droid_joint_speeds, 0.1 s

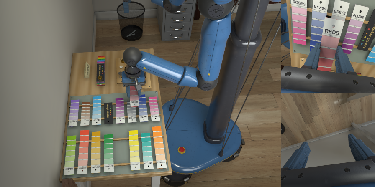R joints 33 15 98 0 -113 -33, 448 -455 94, 0 0 -100, 0 100 0, 94. L joints -3 -10 124 -1 -114 -79, 357 203 74, 0 2 -100, 99 15 0, 38. Torso joints 695. Base. Camera 260 1079 1121, 5 -64 -77, -100 -6 -1

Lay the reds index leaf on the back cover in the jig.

[0.00, 0.00, -0.01, 0.00, 0.00, 0.00, 0.00, -0.88, 0.08, -0.08, 0.00, -0.01, 0.88, 0.64, 0.000, 0.000, 0.000, 0.00]
